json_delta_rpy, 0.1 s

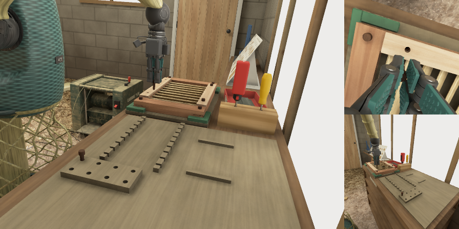R 587 -34 120, 0 0 -100, 21 98 -1, 8. Base. Camera 693 -975 344, -3 93 -36, 100 6 7

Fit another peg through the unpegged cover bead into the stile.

{"arm": {"grip": 0.00}}
